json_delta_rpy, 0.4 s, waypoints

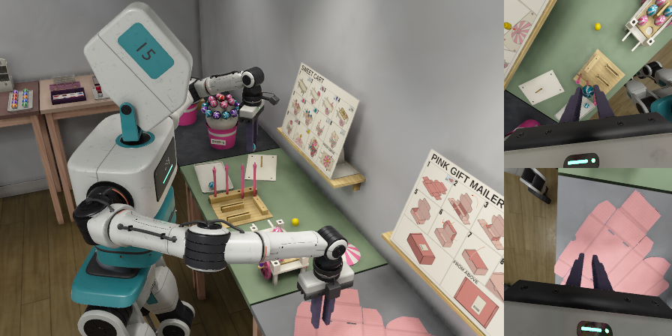R 583 -224 108, 0 0 -100, 89 45 0, 20. L 339 419 254, 0 0 -100, -24 -97 0, 30. Base. Camera 481 -1050 1054, -8 85 -52, 99 10 1

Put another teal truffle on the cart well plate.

{"right": {"rotation": {"roll": 0.1, "pitch": 0.0, "yaw": 0.0}}, "left": {"position": {"x": 101.6, "y": -107.4, "z": -0.4}, "rotation": {"roll": -0.3, "pitch": -0.4, "yaw": -16.2}, "grip": 0.22}, "base": {"forward": -0.1, "left": 0.0, "turn_left": 0.0}}
